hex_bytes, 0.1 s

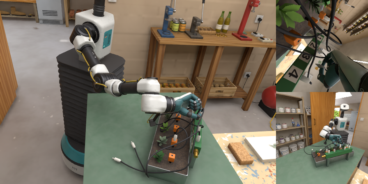R 311 516 675, 90 15 -41, 42 0 91, 0, tips 18 36 105, 19 57 107, 7 45 62, -10 42 56, -22 41 51. Base. Camera 701, 5 54 84, 100 -9 0

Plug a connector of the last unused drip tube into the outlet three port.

800800800800800800FFF800800800800800800800800800800800800800800800800800800
